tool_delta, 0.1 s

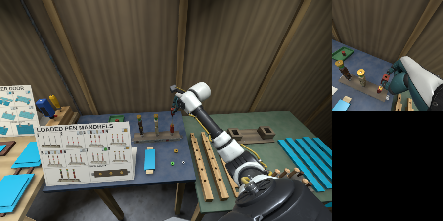R 37 519 592, -37 93 -3, -8 0 100, 5, tips 15 33 124, 15 61 126, 7 45 63, -10 43 56, -22 42 51. Base. Head -33 41. Camera 1557, 0 66 75, 100 0 0

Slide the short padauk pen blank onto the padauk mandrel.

R499500503500500500495t502516494i502485495m500500500r500500500l501499500 B500500500
